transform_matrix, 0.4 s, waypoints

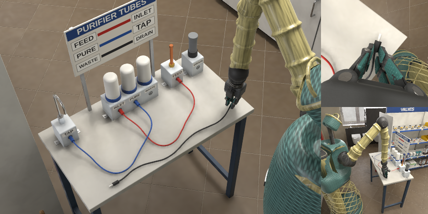R 436 -482 59, 7 -12 -99, -95 30 -10, 15. Camera 187 924 1707, 25 -59 -77, -93 -36 -3
matrix: -0.305 -0.950 0.066 0.436 -0.948 0.296 -0.119 -0.482 0.094 -0.099 -0.991 0.059; gripper: 0.015

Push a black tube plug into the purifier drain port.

matrix: 0.141 -0.965 0.220 0.495 -0.968 -0.181 -0.174 -0.530 0.208 -0.188 -0.960 0.070; gripper: 0.000
